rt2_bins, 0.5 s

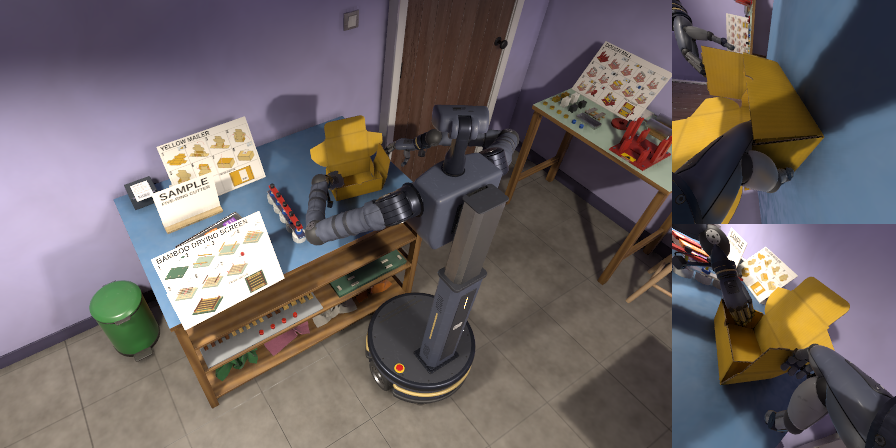R 520 -142 953, 21 18 -96, 77 58 27, 63, tips 15 8 124, 21 86 125, 4 86 125, -12 87 121, -27 88 109. L 617 141 848, 63 -8 -77, 12 99 0, 6, tips 12 -37 125, 20 -57 125, 4 -59 125, -13 -59 122, -27 -59 110. Base. Camera -803 984 2397, 58 -35 -74, -52 -85 0

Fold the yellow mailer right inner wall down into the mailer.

0 144 164 127 153 96 182 86 128 128 128 128 128 128 128 128 128 128 128 128 128 128 128 128 128 128 128 128 128 255 128 128 128 128 128 128 128 128 128 128 128 128 128 128 128 128 128 128
